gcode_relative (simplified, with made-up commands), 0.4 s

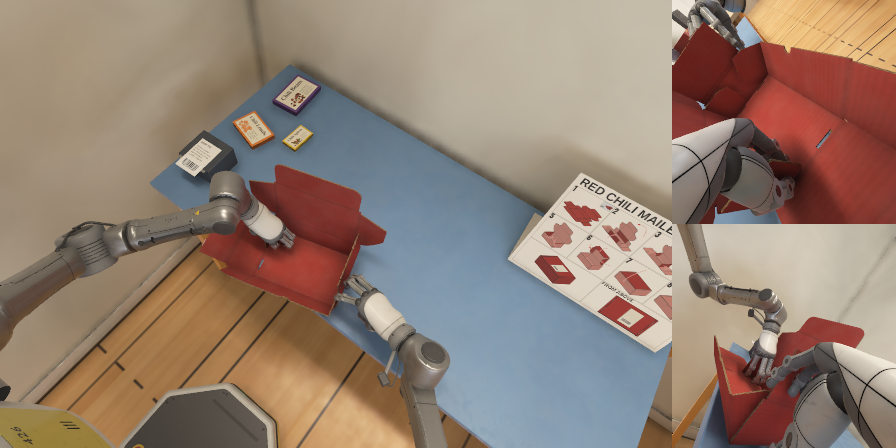R 619 -146 894, 13 59 -80, 22 77 60, 62, tips 11 6 134, 42 79 137, 6 88 135, -11 97 131. L 642 157 825, 16 22 -96, -13 97 20, 14, tips 19 -52 130, 26 -68 136, 5 -97 134, -11 -102 131. Base. Camera 367 -247 1828, 38 25 -89, 61 -80 3

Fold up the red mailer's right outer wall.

T1 G91 G1 X-3.5 Y-3.3 Z0.3 A0.0 B0.1 C1.3 S61.6
T1 M100 (index) -1.1 -6.5 -0.5
T1 M100 (middle) 2.5 2.0 0.4
T2 G91 G1 X0.0 Y0.0 Z0.0 A0.0 B0.0 C0.0 S0.5
